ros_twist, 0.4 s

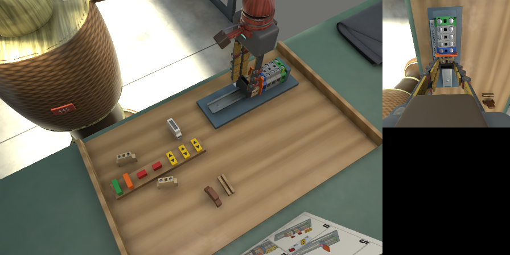R 342 493 94, 0 0 -100, 98 19 0, 41. Camera 738 235 644, -48 12 -87, 33 94 -5

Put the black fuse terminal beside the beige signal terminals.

twist: {linear: {x: 0.000, y: -0.002, z: -0.022}, angular: {x: 0.00, y: 0.00, z: 0.00}}
gripper: {position: 0.031}
